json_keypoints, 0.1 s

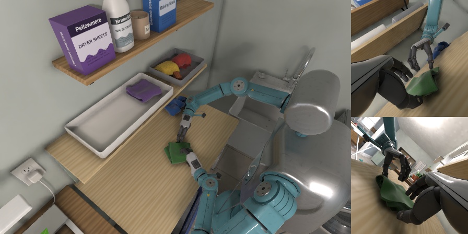R 531 42 900, -11 57 -82, -16 80 58, 42, tips 15 18 125, 21 76 126, 4 75 126. L 448 129 901, 61 -28 -74, -67 32 -67, 49, tips 15 -14 124, 21 -79 125, 4 -79 125. Base. Camera 229 590 1787, 36 -56 -75, -82 -57 3
{"right": {"points": [543.6, -25.9, 998.1, 535.7, 17.0, 882.0, 525.7, 67.0, 918.0], "thumb": [15.0, 17.9, 124.6], "index": [21.3, 75.9, 125.9], "middle": [4.4, 74.6, 125.5]}, "left": {"points": [374.8, 163.1, 989.9, 424.7, 140.2, 877.7, 471.2, 118.2, 924.3], "thumb": [15.3, -14.5, 124.2], "index": [21.3, -78.8, 125.3], "middle": [3.9, -79.0, 125.4]}, "base": [0.0, 0.0, 0.000]}

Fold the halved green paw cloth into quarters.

{"right": {"points": [540.2, -22.2, 1011.7, 535.7, 14.6, 893.3, 528.8, 67.7, 926.8], "thumb": [15.0, 17.3, 124.4], "index": [21.2, 76.1, 125.5], "middle": [4.4, 75.4, 125.7]}, "left": {"points": [374.7, 163.1, 990.0, 424.5, 140.2, 877.8, 471.1, 118.2, 924.4], "thumb": [14.8, -14.0, 124.4], "index": [21.3, -78.7, 125.3], "middle": [4.1, -79.8, 124.9]}}
